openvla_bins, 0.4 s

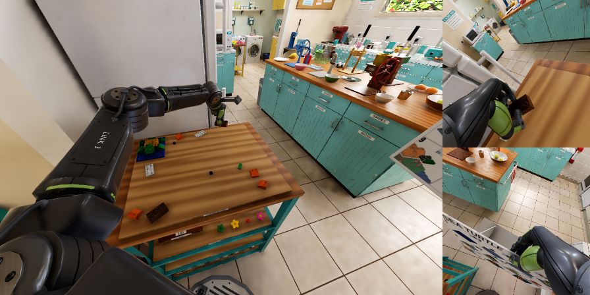R 641 -35 145, -35 53 77, 93 12 34, 0, tips 15 39 125, 23 52 125, 4 54 126, -13 52 122, -27 51 109. L -2 -129 759, 0 73 68, -21 67 -72, 9, tips 18 -30 107, 18 -63 108, 6 -45 63, -10 -43 56, -22 -41 51. Base. Head 24 41. Camera 1360, 0 -75 -66

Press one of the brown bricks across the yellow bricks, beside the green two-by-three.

128 128 128 128 128 128 1 128 128 128 128 128 128 128 128 128 128 128 128 128 128 128 128 128 128 128 128 128 0 128 128 128 128 128 128 128 128 128 128 128 128 128 128 128 124 131 176 128 128
